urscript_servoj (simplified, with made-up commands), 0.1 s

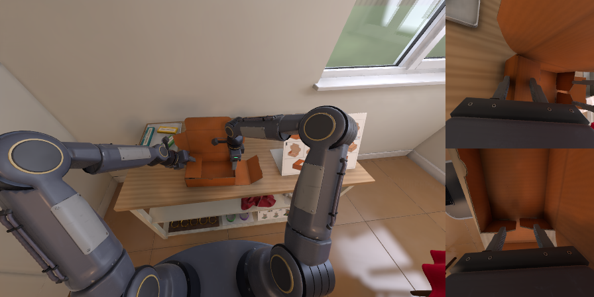R joints -2 40 16 91 -35 60 -53, 504 -126 84, 1 0 -100, 100 -4 1, 59. L joints 1 33 7 108 4 12 -2, 538 95 83, 44 -41 -80, -6 -90 43, 43. Torso joints 412. Base. Head -8 47. Camera 50 -10 676, 68 -10 -73, -14 -99 0
right: servoj([-0.0429, 0.6987, 0.2728, 1.5835, -0.6041, 1.0531, -0.9164])
right: rq_move(117)
left: servoj([0.0119, 0.5836, 0.1207, 1.8865, 0.0715, 0.2059, -0.0301])
left: rq_move(156)
set_torso([0.412])
set_base([0.000, 0.000, 0.0000])
set_head([-0.1380, 0.8137])

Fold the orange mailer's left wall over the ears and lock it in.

right: servoj([-0.0368, 0.7161, 0.2673, 1.5848, -0.6070, 1.0393, -0.9170])
right: rq_move(115)
left: servoj([-0.2811, 0.6239, -0.1594, 1.8765, 0.0018, 0.1914, 0.0984])
left: rq_move(164)
set_torso([0.411])
set_base([0.000, 0.000, -0.0001])
